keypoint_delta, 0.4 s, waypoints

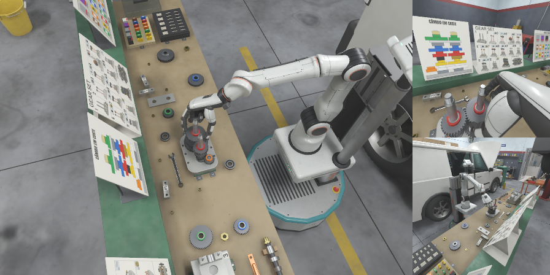R -35 1111 709, -18 88 -43, -92 0 39, 48, tips 22 19 177, 21 113 178, 9 64 89, -14 61 79, -31 60 72. Base. Camera 2060, 1 85 52, 100 -1 0

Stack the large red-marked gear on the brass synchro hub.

R501502500503501499495501503t500498500i500501500m500500500r500500500l501500500 B500500500
